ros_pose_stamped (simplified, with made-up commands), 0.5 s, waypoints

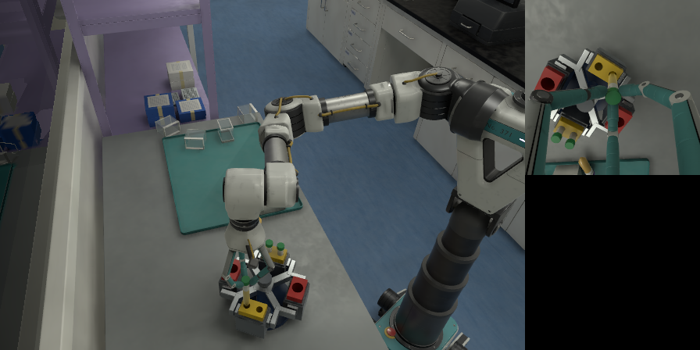R 619 -253 242, 0 0 -100, 54 -84 0, 16, tips 0 -14 199, 13 8 199, -12 7 199. Base. Camera 955 177 1054, -50 -56 -66, -75 66 1
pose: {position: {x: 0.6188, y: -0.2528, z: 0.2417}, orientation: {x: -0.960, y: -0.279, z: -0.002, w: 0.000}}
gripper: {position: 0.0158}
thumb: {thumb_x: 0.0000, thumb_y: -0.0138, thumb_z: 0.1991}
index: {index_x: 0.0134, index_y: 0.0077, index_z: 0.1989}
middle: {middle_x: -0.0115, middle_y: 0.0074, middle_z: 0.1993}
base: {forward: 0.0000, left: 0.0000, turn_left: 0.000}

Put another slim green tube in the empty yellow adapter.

pose: {position: {x: 0.6182, y: -0.2522, z: 0.1666}, orientation: {x: -0.960, y: -0.279, z: -0.003, w: -0.002}}
gripper: {position: 0.0008}
thumb: {thumb_x: 0.0000, thumb_y: -0.0048, thumb_z: 0.1966}
index: {index_x: 0.0001, index_y: 0.0002, index_z: 0.1934}
middle: {middle_x: 0.0032, middle_y: 0.0000, middle_z: 0.1934}
